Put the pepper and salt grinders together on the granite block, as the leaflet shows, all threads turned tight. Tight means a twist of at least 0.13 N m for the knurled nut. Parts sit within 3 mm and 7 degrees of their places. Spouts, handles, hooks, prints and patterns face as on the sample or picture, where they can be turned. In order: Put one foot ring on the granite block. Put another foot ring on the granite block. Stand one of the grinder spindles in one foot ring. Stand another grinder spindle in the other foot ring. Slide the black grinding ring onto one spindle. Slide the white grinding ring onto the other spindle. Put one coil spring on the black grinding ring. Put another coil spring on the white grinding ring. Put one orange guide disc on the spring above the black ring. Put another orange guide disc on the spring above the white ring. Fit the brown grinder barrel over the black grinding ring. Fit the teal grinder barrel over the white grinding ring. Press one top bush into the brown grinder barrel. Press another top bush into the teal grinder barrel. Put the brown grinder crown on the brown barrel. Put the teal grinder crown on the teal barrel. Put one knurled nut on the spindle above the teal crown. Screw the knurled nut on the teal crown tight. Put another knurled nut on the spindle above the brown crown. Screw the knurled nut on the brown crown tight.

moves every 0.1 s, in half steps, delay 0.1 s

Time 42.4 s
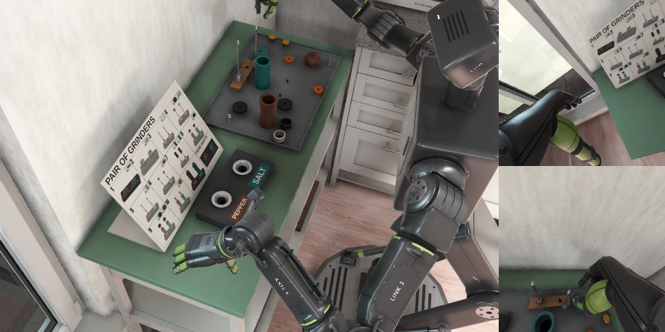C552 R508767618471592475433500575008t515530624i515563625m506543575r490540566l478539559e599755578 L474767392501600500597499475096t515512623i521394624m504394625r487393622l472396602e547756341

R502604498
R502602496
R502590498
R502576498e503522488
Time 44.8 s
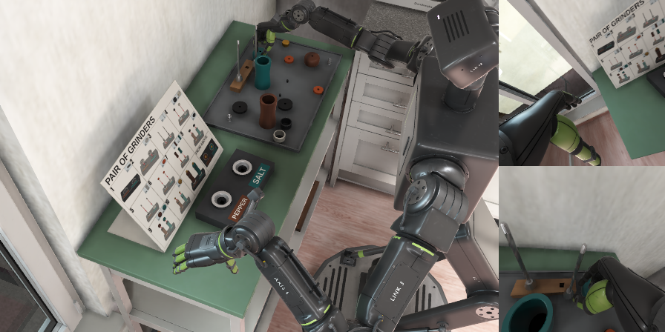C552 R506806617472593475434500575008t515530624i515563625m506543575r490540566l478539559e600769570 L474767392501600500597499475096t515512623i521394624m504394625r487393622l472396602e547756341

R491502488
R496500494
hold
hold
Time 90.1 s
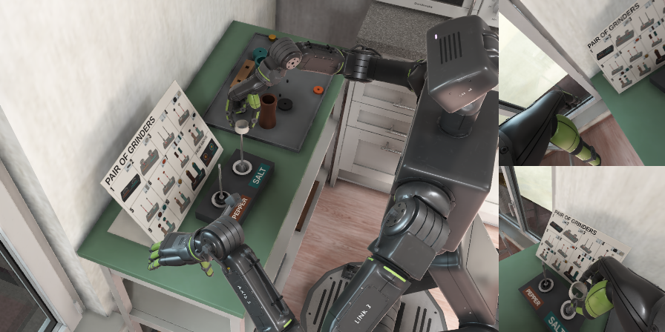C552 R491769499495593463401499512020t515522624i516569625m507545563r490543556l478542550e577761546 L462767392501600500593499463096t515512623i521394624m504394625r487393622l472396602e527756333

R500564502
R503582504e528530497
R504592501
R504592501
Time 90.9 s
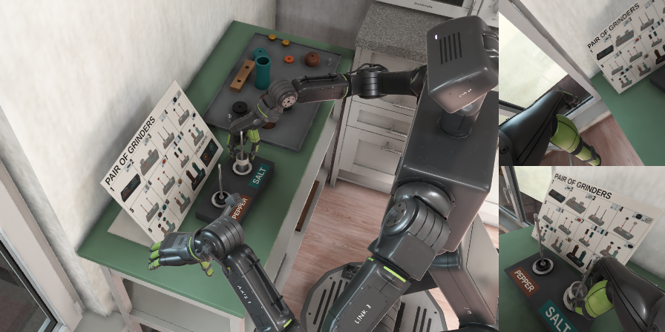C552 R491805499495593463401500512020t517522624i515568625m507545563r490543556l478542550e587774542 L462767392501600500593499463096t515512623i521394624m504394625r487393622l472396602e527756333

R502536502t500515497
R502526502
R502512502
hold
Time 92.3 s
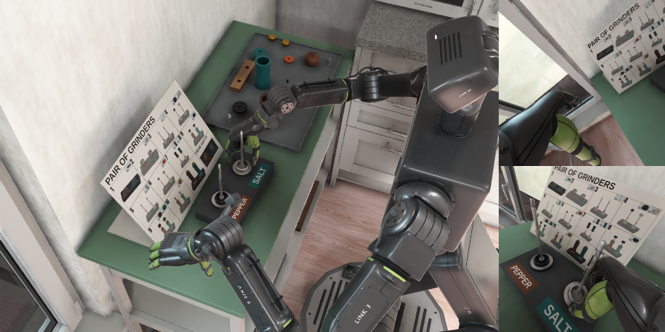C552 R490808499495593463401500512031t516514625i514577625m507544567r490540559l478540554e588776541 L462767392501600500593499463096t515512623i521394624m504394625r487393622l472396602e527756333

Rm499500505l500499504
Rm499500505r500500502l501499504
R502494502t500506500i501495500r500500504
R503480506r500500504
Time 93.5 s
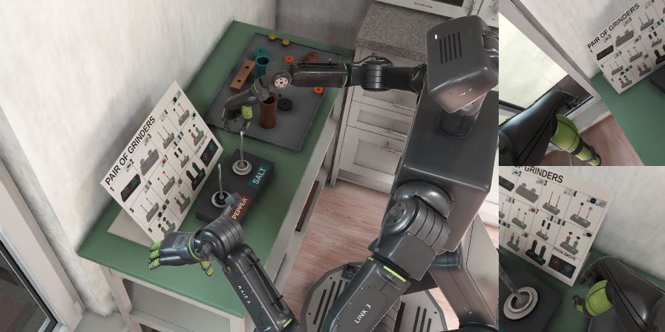C552 R485806529487593465404497530012t515528624i516567625m506544573r490540566l479539559e591771547 L462767392501600500593499463096t515512623i521394624m504394625r487393622l472396602e527756333

R486518602503520504500t500496501i500502501l500500501e493486507
R488520592503518504500
R491520575500512502500
R494520546500506502500
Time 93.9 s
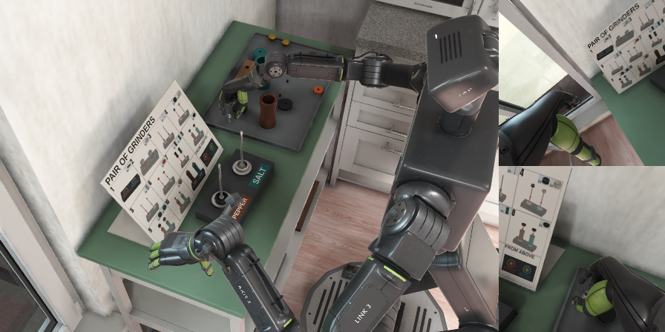C552 R481811550480593468409495542015t515526624i516568626m506544574r490540566l479539560e590769548 L462767392501600500593499463096t515512623i521394624m504394625r487393622l472396602e527756333

R496516523
R499512508
R503506504
R502502502
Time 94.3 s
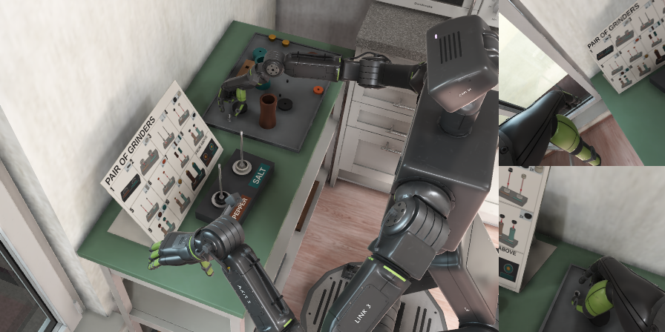C552 R480814555479593469410494543015t515526624i516568626m506544574r490540567l479539560e588769547 L462767392501600500593499463096t515512623i521394624m504394625r487393622l472396602e527756333

hold
hold
hold
R504508497500502500500
R504520497
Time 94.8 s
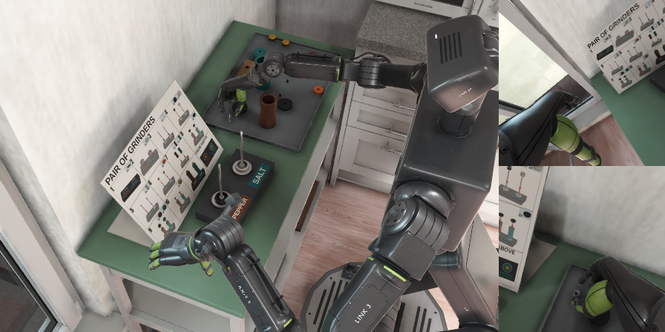C552 R480815555479593469410494544015t515526624i516568626m506544574r490540567l479539560e588769547 L462767392501600500593499463096t515512623i521394624m504394625r487393622l472396602e527756333

R504524499
R504520499
hold
R502502500
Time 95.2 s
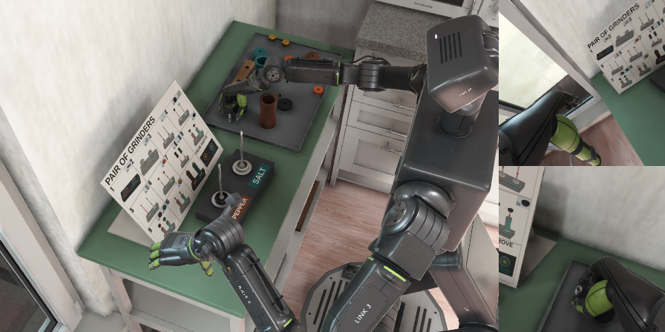C552 R481820555479593469410495544015t515526624i516568626m506544574r490540567l479539560e588771546 L462767392501600500593499463096t515512623i521394624m504394625r487393622l472396602e527756333

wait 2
Rt500505500i500494500
R504498499
Rt500505500i500494500
Rt499504500i500494500
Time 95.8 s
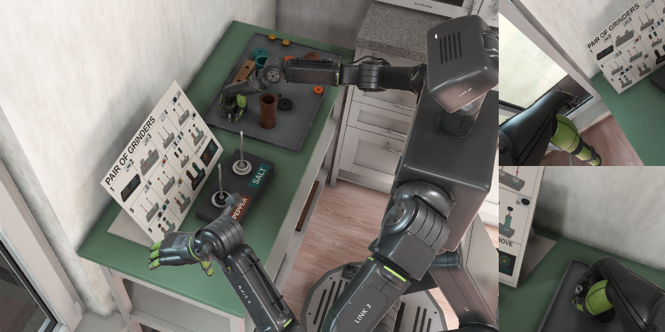C552 R481820555479593469410494544010t515529624i516564626m506544574r490540567l479539560e588771545 L462767392501600500593499463096t515512623i521394624m504394625r487393622l472396602e527756333

Rt499504500i500494500
Rt500504500i501493500
Rt500502500
Rt501504499i501495498m500500499r500500499l500500499
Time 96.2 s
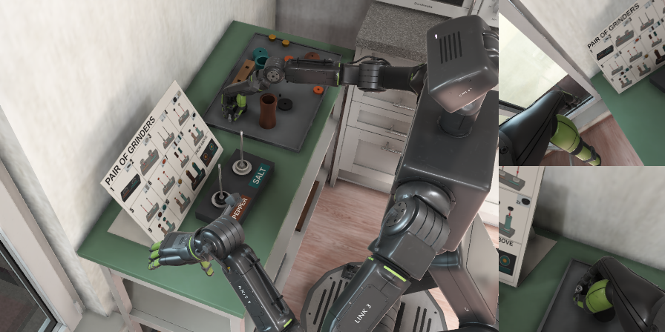C552 R481820555479593469410494544003t515533625i516558626m506544574r490540567l479539560e588771545 L462767392501600500593499463096t515512623i521394624m504394625r487393622l472396602e527756333

R502498500t501508497i501492496m500500497r500500497l500500497
Ri501493497l501500497
Rt501510498i501492498m500500497r500500497
Rt501509498m500500497r500500497l501501497
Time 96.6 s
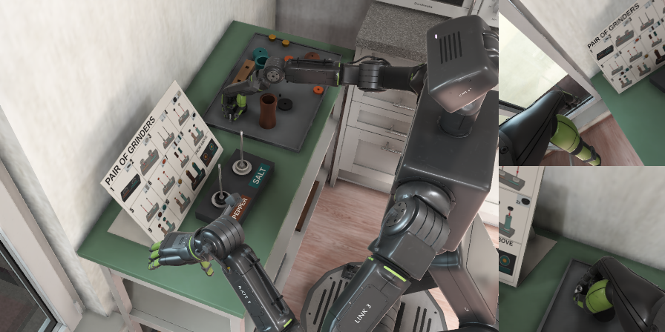C552 R481820555479593469410495544002t515533624i516557625m506544572r490540564l479539557e588771545 L462767392501600500593499463096t515512623i521394624m504394625r487393622l472396602e527756333

Rm500500497r500500497
R502494500
R502480498i501491497m500500497r500500497l500500498
R499460492
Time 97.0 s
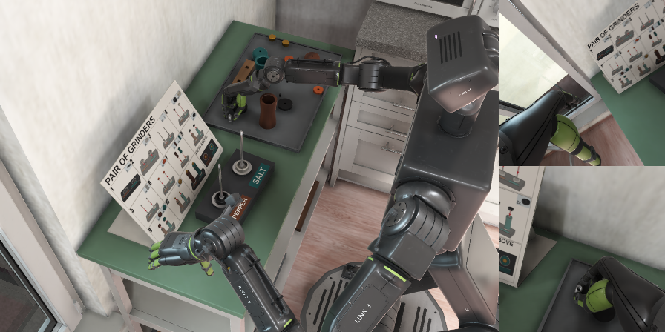C552 R481820555479593469410495544002t515534624i516557626m506544568r490540561l479540554e588771545 L462767392501600500593499463096t515512623i521394624m504394625r487393622l472396602e527756333

R499444472
R499434447500498500500m500500498r500501499l500501499
R497432427
R498432417500496500500
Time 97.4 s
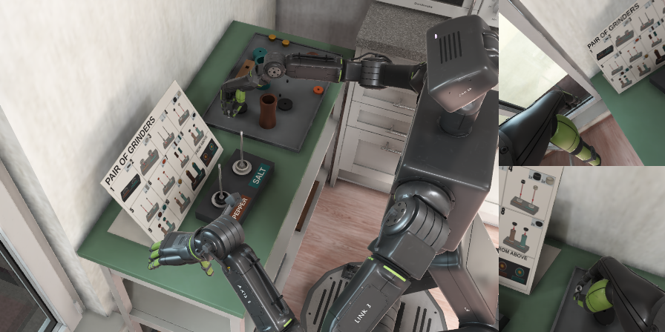C552 R480809549479593469410494544002t515534624i516557626m506544566r490540558l479540553e589769547 L462767392501600500593499463096t515512623i521394624m504394625r487393622l472396602e527756333

R496434411r499501499
R496436411500496500500
R498438411498494500500e470490493
R498438411498492500500
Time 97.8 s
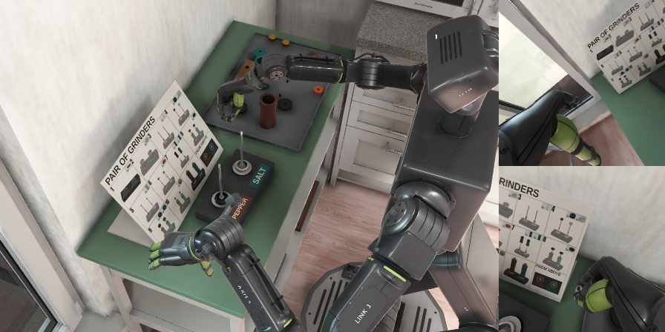C552 R479795530479593469409494542002t515534624i516557626m506544565r490541558l479541552e586769546 L462767392501600500593499463096t515512623i521394624m504394625r487393622l472396602e527756333

R496436411500490500500
R496436411500490500500
R498436411500490498500
R498438411500488500500
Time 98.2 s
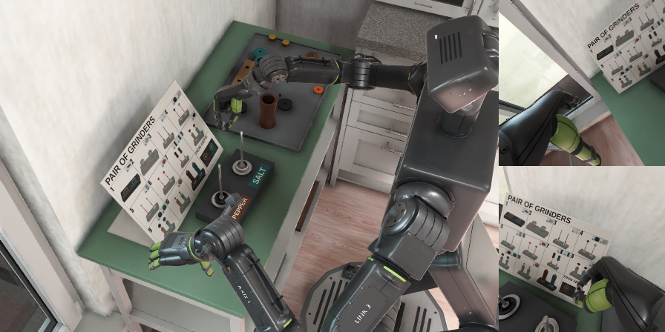C552 R478781510481593467407494536002t515534624i516557626m506544565r490541557l479541552e577766543 L462767392501600500593499463096t515512623i521394624m504394625r487393622l472396602e527756333

R497438413498484500500
R497440415498482500500
R498448417500480500500
R496460421500480500500
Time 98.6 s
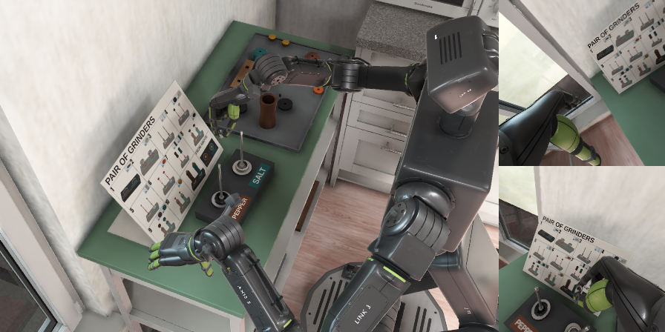C552 R477768490485592465403494526002t515534624i516557626m506544565r490541557l479541552e566762536 L462767392501600500593499463096t515512623i521394624m504394625r487393622l472396602e527756333

R498476429500484500500
R499492437498490500500
R500514455498494500500
R502528475498496500500
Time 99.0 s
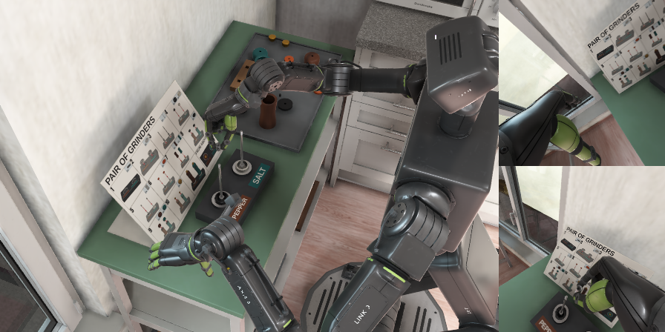C552 R476763474490593464401495514002t515534624i516557626m506544565r490541557l479541552e558759529 L462767392501600500593499463096t515512623i521394624m504394625r487393622l472396602e527756333

R503528491
R502520500
R502510502
R502504502
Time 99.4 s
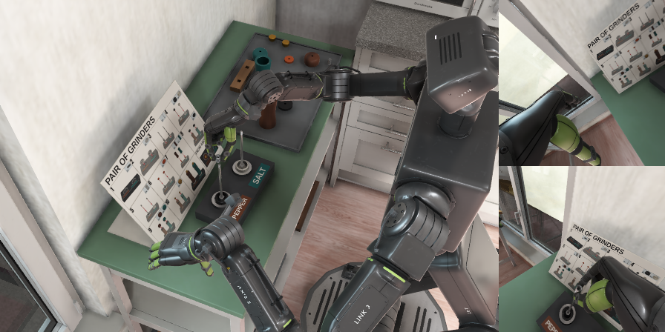C552 R476769470490592463401495512002t515534624i516557626m506544565r490541557l479541552e559763527 L462767392501600500593499463096t515512623i521394624m504394625r487393622l472396602e527756333

hold
R502500502
hold
hold
